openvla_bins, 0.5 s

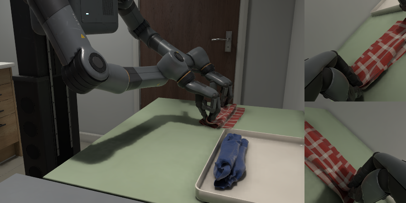R 193 53 977, 12 97 19, 94 -6 -33, 0, tips 16 37 123, 24 49 124, 6 49 123, -13 42 57. L 282 9 1166, 12 97 19, -78 -2 63, 0, tips 15 -36 123, 24 -50 125, 6 -49 123, -14 -43 56. Base. Camera 333, 0 -97 -26

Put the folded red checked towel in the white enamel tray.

128 128 128 128 128 128 109 127 102 133 130 148 128 128 148 130 128 127 133 128 128 128 128 128 128 0 128 128 128 128 128 128 128 128 128 128 128 128 128 128 128
